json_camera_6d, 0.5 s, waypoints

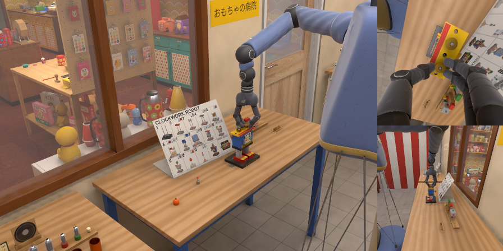R 294 -9 1882, 5 90 42, -90 -14 40, 18, tips 0 -23 177, 15 17 178, -15 18 178. Base. Camera 1000, -5 -91 -42
{"arm": {"position": [0.294, -0.009, 1.882], "rotation": [-0.426, 0.402, -0.811, -0.904, -0.143, 0.404], "gripper": 0.018, "thumb": [0.000, -0.023, 0.177], "index": [0.015, 0.017, 0.178], "middle": [-0.015, 0.018, 0.178]}, "base": [0.000, 0.000, 0.000]}

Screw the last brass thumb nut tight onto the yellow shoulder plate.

{"arm": {"position": [0.294, -0.010, 1.883], "rotation": [0.444, 0.364, -0.819, -0.895, 0.224, -0.386], "gripper": 0.031, "thumb": [0.000, -0.027, 0.176], "index": [0.015, 0.025, 0.178], "middle": [-0.015, 0.026, 0.178]}, "base": [0.000, 0.000, 0.001]}
